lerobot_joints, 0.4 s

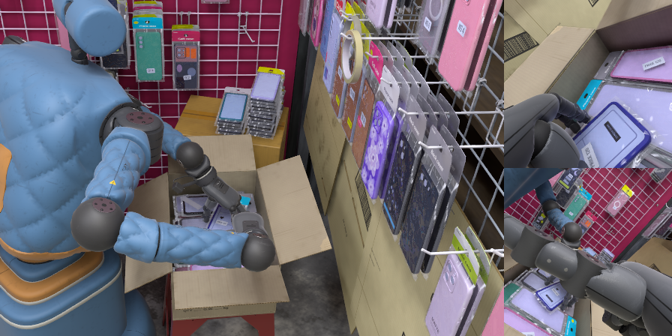R joints 101 146 -101 113 -26 72 79, 235 -503 735, 26 27 -93, 63 68 38, 43, tips 125 11 37, 28 100 125, 6 41 65, -13 37 59. L joints 72 -23 -91 77 29 -66 36, 384 -305 570, 3 1 -100, -40 92 0, 87, tips 16 5 123, 28 -100 125, 6 -96 124, -14 -43 56. Torso joints 93. Camera -500 -1155 1684, 61 52 -60, 68 -73 6
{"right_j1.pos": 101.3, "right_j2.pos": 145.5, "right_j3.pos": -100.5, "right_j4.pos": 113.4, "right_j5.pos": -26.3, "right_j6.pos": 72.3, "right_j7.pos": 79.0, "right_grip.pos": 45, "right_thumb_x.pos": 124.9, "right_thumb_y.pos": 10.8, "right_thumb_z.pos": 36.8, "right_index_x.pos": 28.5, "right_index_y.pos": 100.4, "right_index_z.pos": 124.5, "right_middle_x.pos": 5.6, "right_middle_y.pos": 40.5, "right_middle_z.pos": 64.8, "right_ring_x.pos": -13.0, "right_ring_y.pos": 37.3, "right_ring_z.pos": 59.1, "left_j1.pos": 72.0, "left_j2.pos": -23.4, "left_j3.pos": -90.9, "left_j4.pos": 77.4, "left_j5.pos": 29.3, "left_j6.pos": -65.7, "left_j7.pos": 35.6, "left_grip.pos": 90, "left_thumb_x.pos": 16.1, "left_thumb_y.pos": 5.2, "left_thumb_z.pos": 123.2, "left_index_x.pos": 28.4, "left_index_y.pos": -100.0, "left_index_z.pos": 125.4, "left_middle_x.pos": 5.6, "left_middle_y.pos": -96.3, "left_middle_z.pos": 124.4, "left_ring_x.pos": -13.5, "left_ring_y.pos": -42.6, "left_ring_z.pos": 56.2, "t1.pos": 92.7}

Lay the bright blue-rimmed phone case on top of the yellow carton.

{"right_j1.pos": 101.3, "right_j2.pos": 145.6, "right_j3.pos": -100.5, "right_j4.pos": 113.4, "right_j5.pos": -26.3, "right_j6.pos": 72.3, "right_j7.pos": 78.9, "right_grip.pos": 45, "right_thumb_x.pos": 124.9, "right_thumb_y.pos": 10.9, "right_thumb_z.pos": 36.7, "right_index_x.pos": 28.6, "right_index_y.pos": 100.7, "right_index_z.pos": 124.4, "right_middle_x.pos": 5.6, "right_middle_y.pos": 40.6, "right_middle_z.pos": 64.7, "right_ring_x.pos": -13.0, "right_ring_y.pos": 37.4, "right_ring_z.pos": 59.0, "left_j1.pos": 72.3, "left_j2.pos": -22.9, "left_j3.pos": -90.5, "left_j4.pos": 78.9, "left_j5.pos": 29.1, "left_j6.pos": -66.6, "left_j7.pos": 35.9, "left_grip.pos": 74, "left_thumb_x.pos": 17.1, "left_thumb_y.pos": -8.3, "left_thumb_z.pos": 125.0, "left_index_x.pos": 28.5, "left_index_y.pos": -96.5, "left_index_z.pos": 126.1, "left_middle_x.pos": 5.6, "left_middle_y.pos": -88.5, "left_middle_z.pos": 124.3, "left_ring_x.pos": -13.4, "left_ring_y.pos": -43.4, "left_ring_z.pos": 56.0, "t1.pos": 92.6}
